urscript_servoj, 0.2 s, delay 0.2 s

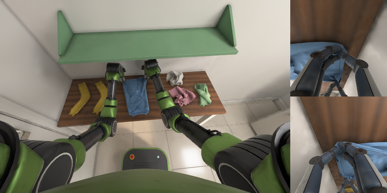R joints -19 33 74 -7 -62 -161, 717 -2 838, 8 13 -99, -100 -4 -8, 0, tips 0 -4 145, 12 6 148, -12 3 147. L joints -3 23 90 -2 -68 -167, 687 174 838, 10 -12 -99, 99 13 8, 0, tips 0 5 145, 12 -5 147, -12 1 145. Torso joints 540. Base. Camera 103 1 1531, 52 0 -85, 0 -100 0
servoj([-0.3280, 0.5831, 1.2860, -0.1176, -1.0834, -2.8043]) # right
rq_move(255) # right
set_thumb([0.000, -0.004, 0.145]) # right
set_index([0.012, 0.006, 0.148]) # right
set_middle([-0.012, 0.003, 0.147]) # right
servoj([-0.0572, 0.4092, 1.5705, -0.0343, -1.1869, -2.9150]) # left
rq_move(255) # left
set_thumb([0.000, 0.005, 0.145]) # left
set_index([0.012, -0.005, 0.147]) # left
set_middle([-0.012, 0.001, 0.145]) # left
set_torso([0.540])
set_base([0.000, 0.000, 0.0000])

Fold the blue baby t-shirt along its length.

servoj([-0.3513, 0.6155, 1.2329, -0.0983, -1.0513, -2.7576]) # right
set_thumb([0.000, 0.019, 0.131]) # right
set_index([0.012, -0.016, 0.136]) # right
set_middle([-0.012, -0.016, 0.137]) # right
servoj([-0.0850, 0.4285, 1.5377, -0.0149, -1.1623, -2.8654]) # left
set_thumb([0.000, -0.019, 0.131]) # left
set_index([0.012, 0.017, 0.136]) # left
set_middle([-0.012, 0.016, 0.136]) # left
